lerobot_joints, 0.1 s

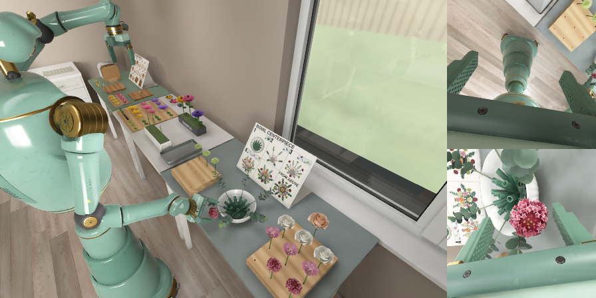R joints -26 -1 34 97 18 -29 80, 245 -510 956, 60 -46 -65, -71 7 -70, 79. L joints 122 11 -104 64 163 -121 93, 487 69 1493, 0 0 -100, 0 -100 0, 110. Torso joints 605. Base. Camera -317 -873 1816, 70 37 -61, 44 -90 -3
{"right_j1.pos": -26.2, "right_j2.pos": -1.3, "right_j3.pos": 34.2, "right_j4.pos": 97.0, "right_j5.pos": 17.9, "right_j6.pos": -29.2, "right_j7.pos": 79.8, "right_grip.pos": 72, "left_j1.pos": 122.5, "left_j2.pos": 11.2, "left_j3.pos": -103.6, "left_j4.pos": 64.2, "left_j5.pos": 163.0, "left_j6.pos": -121.4, "left_j7.pos": 93.1, "left_grip.pos": 100, "t1.pos": 605.2, "forward.pos": 0.0, "left.pos": 0.0, "turn_left.pos": 0.0}

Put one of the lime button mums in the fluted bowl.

{"right_j1.pos": -30.0, "right_j2.pos": -2.1, "right_j3.pos": 33.3, "right_j4.pos": 105.5, "right_j5.pos": 20.7, "right_j6.pos": -36.8, "right_j7.pos": 80.9, "right_grip.pos": 72, "left_j1.pos": 122.4, "left_j2.pos": 11.2, "left_j3.pos": -103.6, "left_j4.pos": 64.1, "left_j5.pos": 162.9, "left_j6.pos": -121.4, "left_j7.pos": 93.1, "left_grip.pos": 100, "t1.pos": 605.3, "forward.pos": 0.0, "left.pos": 0.1, "turn_left.pos": 0.0}
